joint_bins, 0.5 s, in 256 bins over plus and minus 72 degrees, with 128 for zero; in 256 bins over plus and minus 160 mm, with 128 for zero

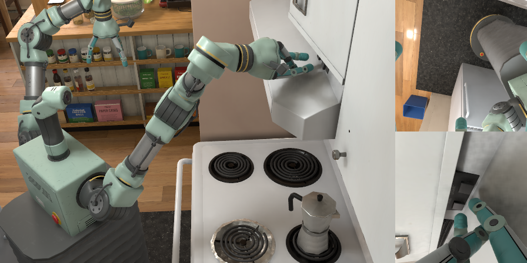R joints 142 14 38 53 90 119 -63, 421 -591 1652, 88 -41 -25, -8 38 -92, 30, tips 0 34 130, 13 12 155, -15 8 155. L joints 153 28 -118 72 -101 149 -110, 407 216 1388, 0 0 -100, 0 -100 0, 142, tips 0 82 147, 71 -41 147, -71 -41 147. Torso joints 378. Camera -371 -1076 2160, 53 58 -62, 71 -71 -6

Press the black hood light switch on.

128 130 128 122 132 122 133 53 128 128 128 128 128 128 128 128 128 128 128 128 128 128 128 128 255 128 128 128 128 128 128 128 128 128 128
